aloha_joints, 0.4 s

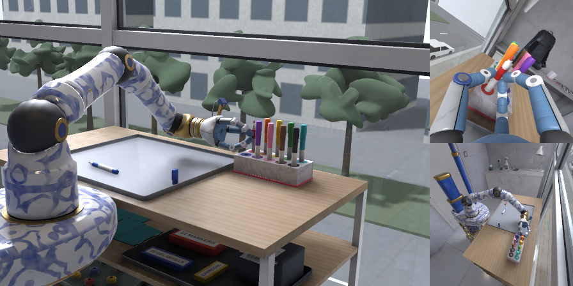R joints -31 69 -14 67 -75 86 -139, 671 -14 878, 30 -95 -1, -95 -30 5, 10, tips 0 -19 147, 6 8 143, -8 7 143. Torso joints 428. Base. Camera -383 -937 1222, 68 69 -25, 71 -70 2
[-0.536, 1.199, -0.251, 1.167, -1.303, 1.502, -2.431, 0.07, 0.000, -0.019, 0.147, 0.006, 0.008, 0.143, -0.008, 0.007, 0.143, 0.428, 0.000, 0.000, 0.000]

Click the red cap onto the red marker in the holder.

[-0.573, 1.063, -0.182, 1.247, -1.222, 1.499, -2.457, 0.25, 0.000, -0.029, 0.147, 0.022, 0.014, 0.146, -0.023, 0.013, 0.146, 0.428, 0.000, 0.000, 0.000]
